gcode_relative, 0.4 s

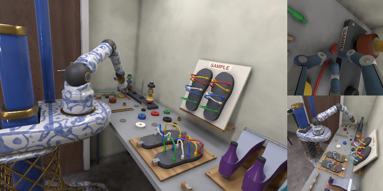R 539 555 35, 40 53 -75, 92 -22 33, 21, tips 0 -18 147, 16 9 147, -16 9 147. Base. Camera -50 -770 451, 50 82 -29, 86 -50 9

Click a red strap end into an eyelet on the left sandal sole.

G91 G1 X1.8 Y3.7 Z-6.8 A0.0 B0.0 C2.2 S21.7
